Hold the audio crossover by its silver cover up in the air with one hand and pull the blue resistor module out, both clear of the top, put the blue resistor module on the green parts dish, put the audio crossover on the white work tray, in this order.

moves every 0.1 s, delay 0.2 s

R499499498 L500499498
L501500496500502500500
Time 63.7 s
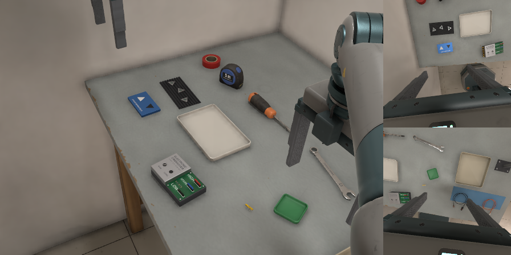C541 R554629350500600500551500414128e534573268 L450619462500600500551500414128e367564451

L503503493500504499500
R500499499 L507507487500509498500
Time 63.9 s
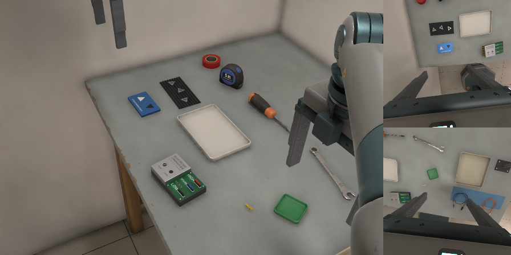C541 R554629350500600500551500414128e534573268 L451619462500600500550500414128e367564451

L512513480500513497500
L516517474499518497500
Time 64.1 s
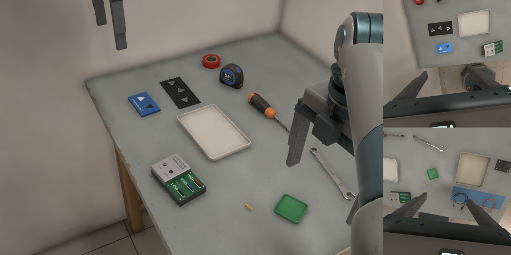C541 R554628350500600500551500414128e534573268 L452620460501600500547499412128e367565451

L519520469499521496500
L520521467499522496500
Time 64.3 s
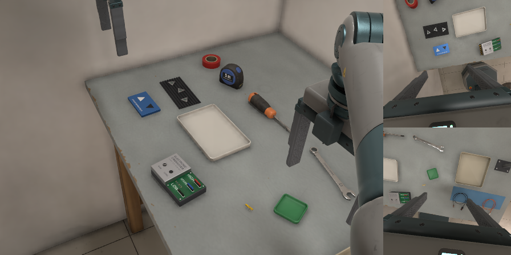C541 R554628350500600500551500414128e534573268 L454623456503600499538499407128e368566451

L521522467499522495500e513505501
L520522467499522495500
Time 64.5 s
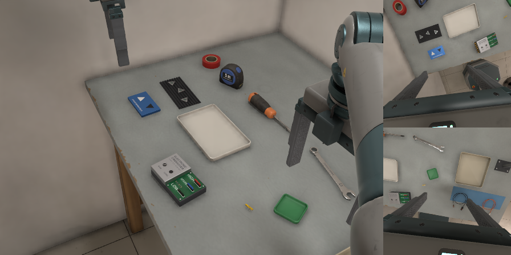C541 R554629350500600500551500414128e534573268 L458627451505600498525497403128e370568451

L520522467499523495500
L520522467499523495500
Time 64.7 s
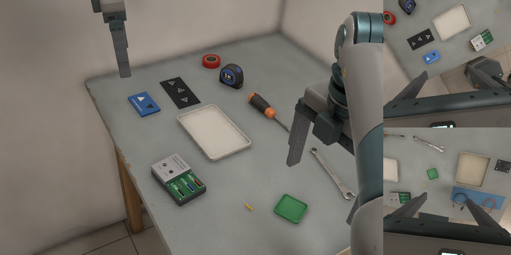C541 R554629350500600500551500414128e534573268 L462631445507600497512496401128e372568451

L520521467499523495500
L520521467499522495500
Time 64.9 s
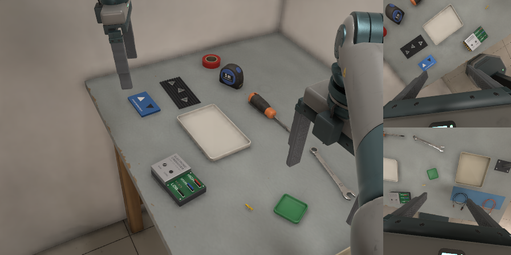C541 R554628350500600500551500414128e534573268 L465635440509599496498496400128e374570452

L520521467499522496500
L520522467498522496500e523507499
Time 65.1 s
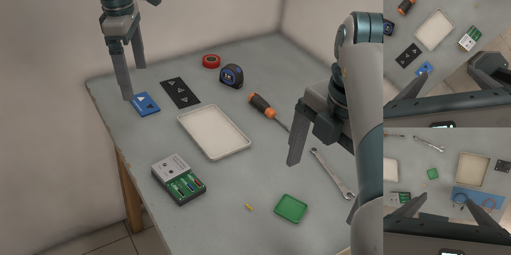C541 R554628350500600500551500414128e534573268 L469639434511599494484496401128e377571452

L520522466498523495500e522508499
L520522466499523495500
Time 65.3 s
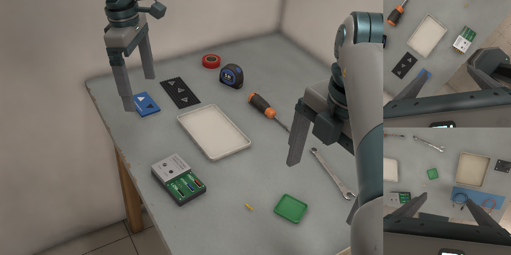C541 R554628350500600500551500414128e534573268 L472643429512599491471495404128e381573452

L519522466499522495500
L520522467499522495500
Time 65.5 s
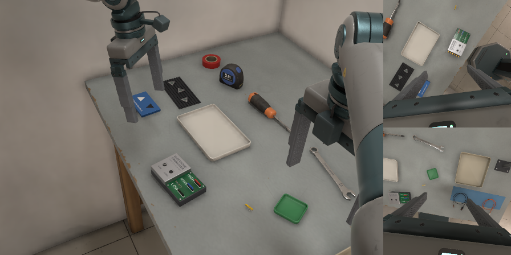C541 R554628350500600500551500414128e534573268 L476647423513598489458495410128e384574452

L520522467499522495500
L519522467499522495500
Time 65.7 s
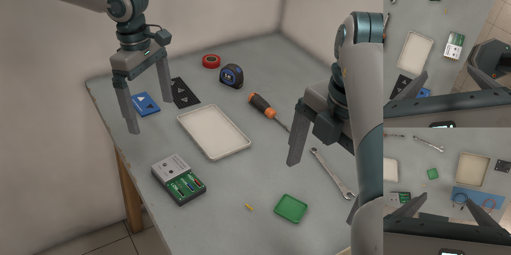C541 R554628350500600500551500414128e534573268 L480652416515598486443497418128e388576451

L519522467499522495500
L516524471499520496500e525513495
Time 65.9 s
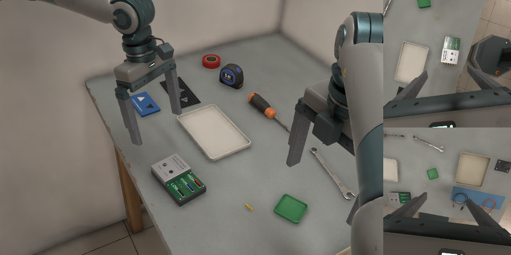C541 R554629350500600500551500414128e534573268 L483655412515598484435498424128e393579451

L513526477499516497500
L508525484499510498500
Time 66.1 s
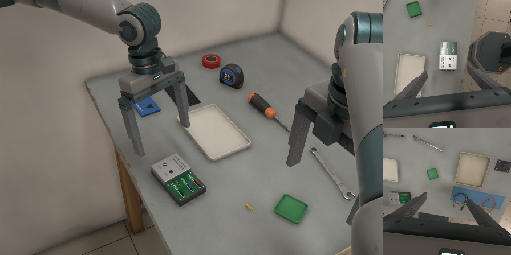C541 R554629350500600500551500414128e534573268 L486659407515597481426499433128e397581450

L504521491500505498500
L501513496500502499500
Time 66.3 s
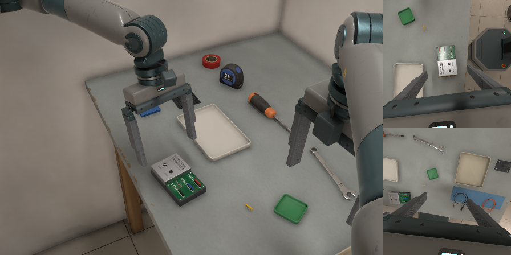C541 R554629350500600500551500414128e534573268 L488664404515597480421499439128e400583449

L500506498
hold
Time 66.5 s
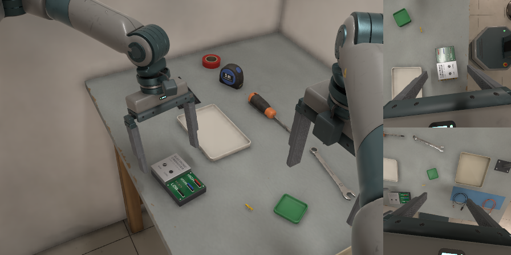C541 R554629350500600500551500414128e534573268 L488667403515597479420500440128e401585449

hold
hold
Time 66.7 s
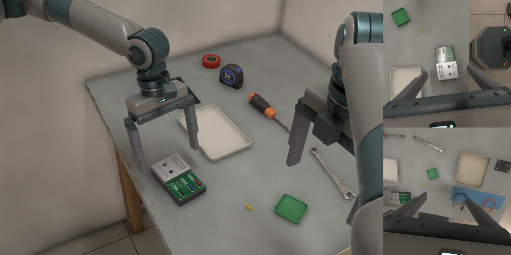C541 R554628350500600500551500414128e534573268 L489668403515597479420500440128e401585449

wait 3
L499498498
hold
hold
L499498499
hold
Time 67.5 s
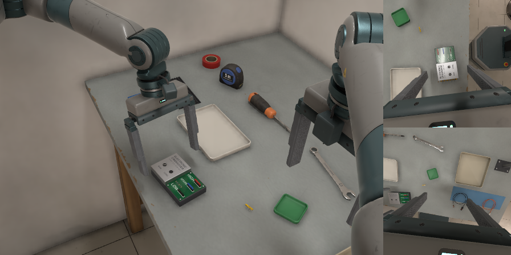C541 R554629350500600500551500414128e534573268 L488668403515597479420500440128e401585449

hold
L499500499500500500497
L499504499
L499509500500500500494
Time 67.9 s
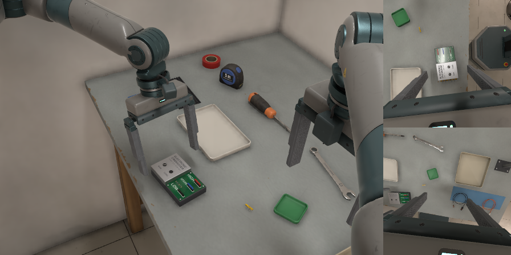C541 R554629350500600500551500414128e534573268 L488668403515597479420500440125e401585449

L500516500
L500522500500500499491
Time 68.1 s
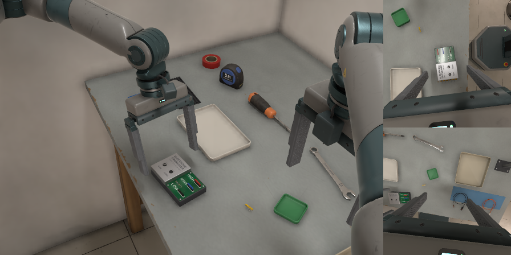C541 R554628350500600500551500414128e534573268 L488668403515597479420500440119e401586449

L500523500
L499520500500500500496
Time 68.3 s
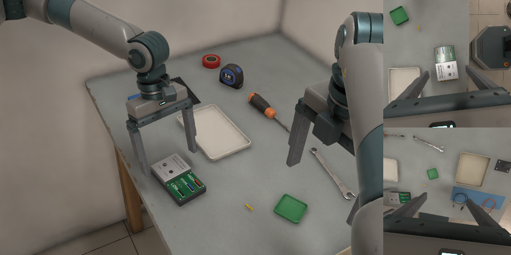C541 R554628350500600500551500414128e534573268 L488671403515597479420500440109e401588449

L499514500500500500500
L500509499
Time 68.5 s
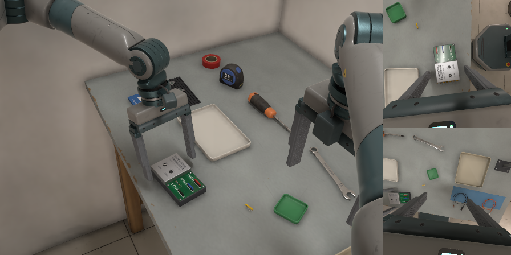C541 R554629350500600500551500414128e534573268 L488676403516597479420500440106e402590449

L500505499
hold
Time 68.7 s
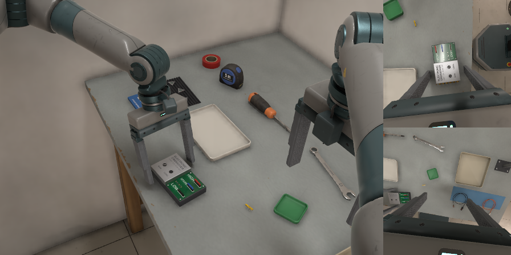C541 R554629350500600500551500414128e534573268 L488678403515597479420500441106e402592449

hold
L499499499500500500486
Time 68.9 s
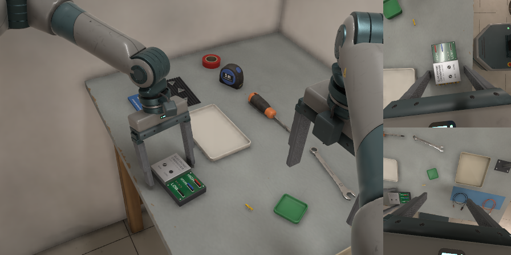C541 R554628350500600500551500414128e534573268 L489679403515597479420500441106e402592449

hold
hold
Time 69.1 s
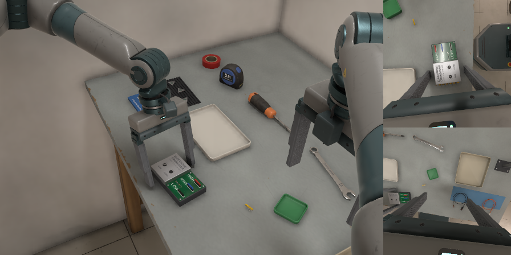C541 R554628350500600500551500414128e534573268 L489679403515597479420500441106e402592449

hold
L500499499501500500460
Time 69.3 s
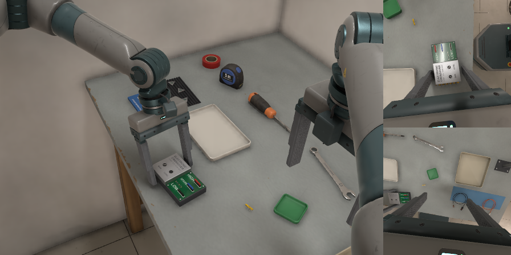C541 R554628350500600500551500414128e534573268 L488679403515597479420500441092e402592449

L500499499501500500460
L499499499500500500490
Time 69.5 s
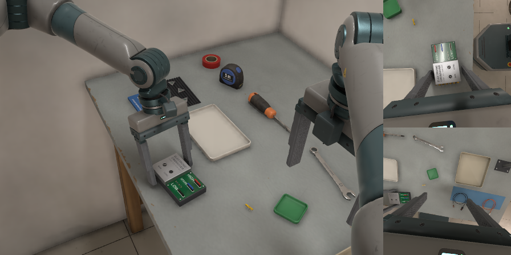C541 R554628350500600500551500414128e534573268 L488679403515597479420500441078e402592449

L499499499500500500490e503499500
L499499499500500500490e503498500
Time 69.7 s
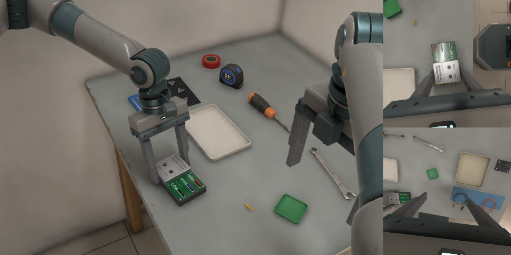C541 R554628350500600500551500414128e534573268 L489679403515597479420500441075e402592449

hold
hold
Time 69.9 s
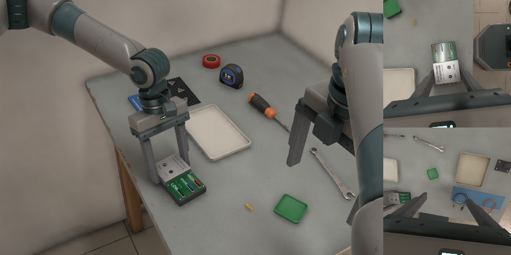C541 R554628350500600500551500414128e534573268 L488679403515597479420500441075e402591449

hold
R493500502500498500497 L500494499
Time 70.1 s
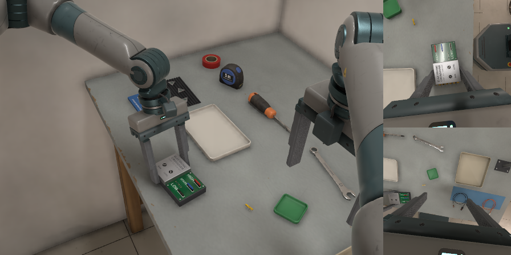C541 R554629350500600500551500414128e534573268 L488679403515597479420500441075e402591449

R486501506500495500487 L500488499
R474502513500490500500 L500478499
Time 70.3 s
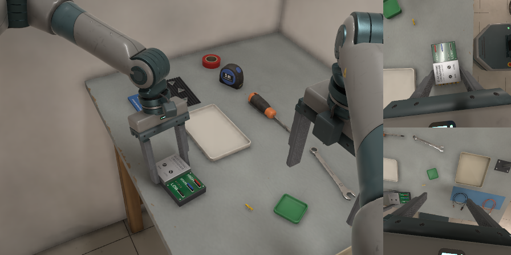C541 R554629350500600500551500414125e534573268 L488679403515597479420500441075e402591449

R464503519500485500489 L500470499500502499500
R456504523501481500500 L501467500500506499500
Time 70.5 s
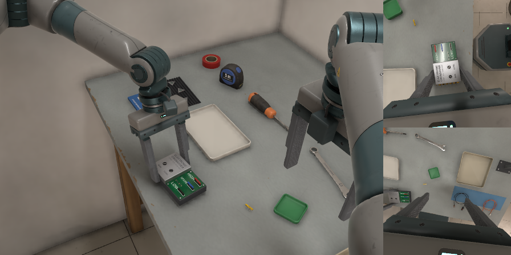C541 R551629352500600500555500417115e533573269 L489677403515597479420500441075e402590449

R451505526501480500490 L504469499500511500500
R449506527500479500500 L506475499500516500500
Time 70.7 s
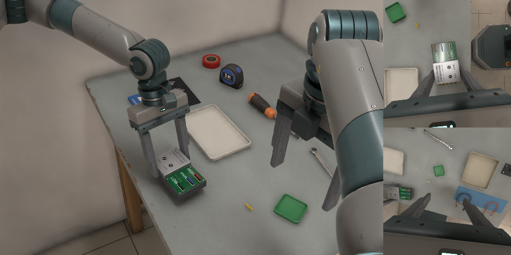C541 R541630357500600500566500425094e533573272 L489670404515597479417500444075e401588449

R449506528500479500489 L508480499500519500500e516492494
R449506528500478500500 L508483499500521500500
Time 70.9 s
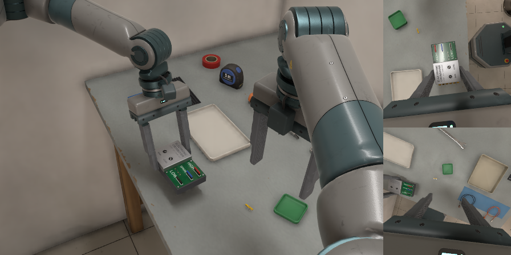C541 R532631362500600500575500434083e532574276 L490666403512597477412500453075e403586449

R448506527500479501489 L508484499500522500500
R448506527500479501500 L508484499500522499500
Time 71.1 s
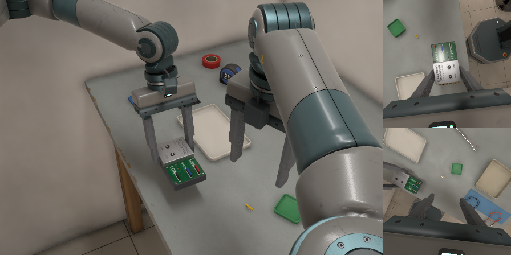C541 R524633367501600500583499445072e530574281 L491663404509597476407500464075e405584448

R448506527500479501490 L508484500500522499500
R449505527501479500500 L509484500500522499500
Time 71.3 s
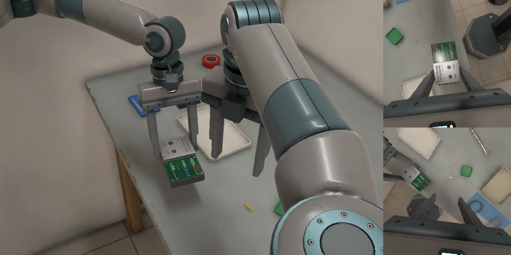C541 R517634371500600500588500453072e528575287 L493661404506597475403500474075e408584447

R451506527501479500494 L508484500500522500500
R458509524501482500500 L508485500501521500500e521494490
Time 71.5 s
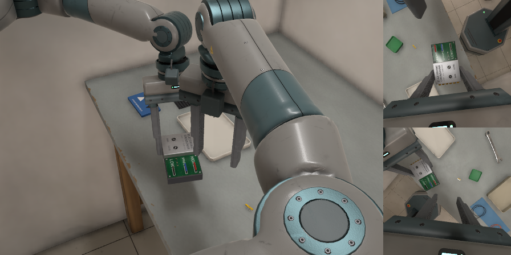C541 R508635376500600500593500464062e525576293 L494659404504597474401500487075e410584446

R467514520500486500500 L507486499501520500500
R480518515500492500500 L506489499500515500500
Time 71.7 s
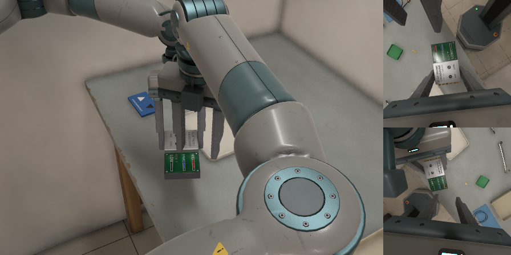C541 R500636381500600500597500476056e522577299 L495657404500597474400500501075e414583444

R490521511 L504492499500510500500
R497519508501498500500 L502495499
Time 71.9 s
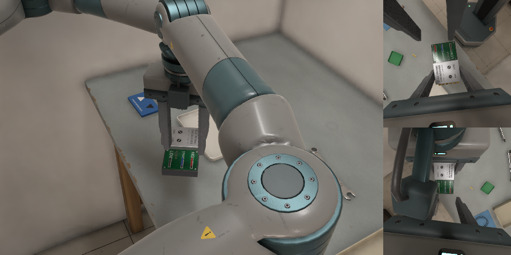C541 R496639384500600500598500482056e520578302 L497655404497597475401500511075e416582443

R499514505 L500497499500503500500
hold
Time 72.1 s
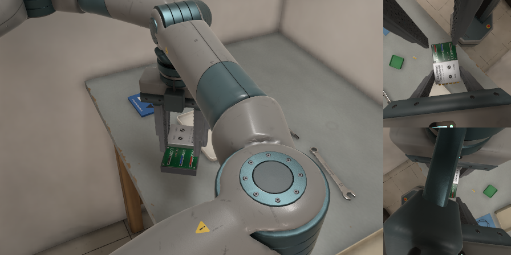C541 R495643386500600500599500483056e519581304 L497654404496597475401500515075e418582442

hold
hold
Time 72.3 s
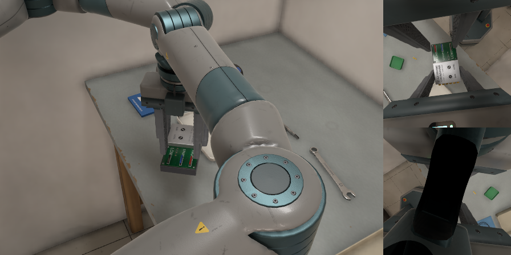C541 R495645386500600500599500484056e519582304 L497654404496597475401500516075e418582442

hold
hold
R500499498
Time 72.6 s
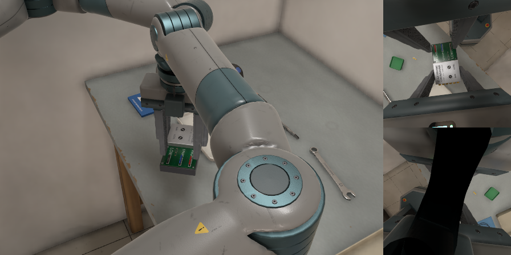C541 R495645386500600500599500484056e519582304 L497654404496597475401500516075e418582442

R500498497
hold
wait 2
